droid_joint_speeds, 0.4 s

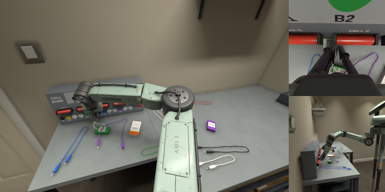R joints 5 108 -92 99 81 -73 67, 686 428 57, 41 24 -88, 52 -85 1, 10. Torso joints 566. Base. Camera 242 24 518, 82 23 -53, 27 -96 0

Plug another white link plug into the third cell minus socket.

[0.02, 0.00, 0.01, 0.03, -0.02, 0.01, 0.03, 0.83, 0.000, 0.000, 0.000, 0.000]
